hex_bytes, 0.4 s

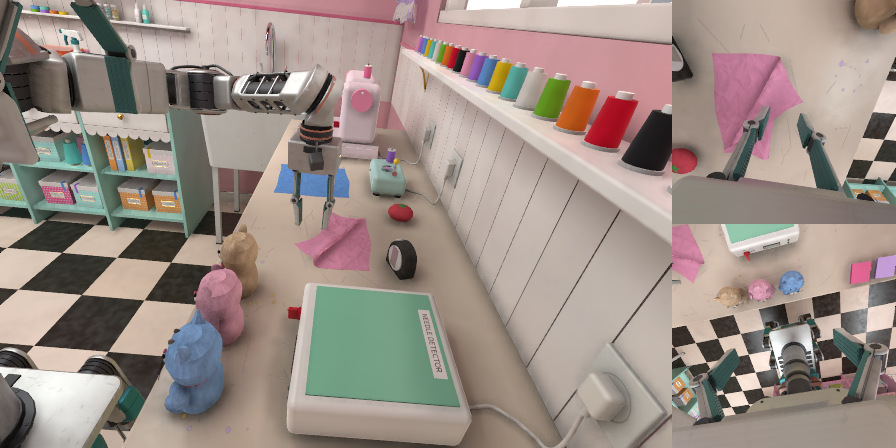R -229 120 329, 0 100 0, -3 0 -100, 144. L -16 390 662, 1 100 0, -99 1 15, 48. Camera 1296, 5 52 85, 100 -9 0

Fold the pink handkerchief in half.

80080080080080080000087787C8097FA7F3808AA6
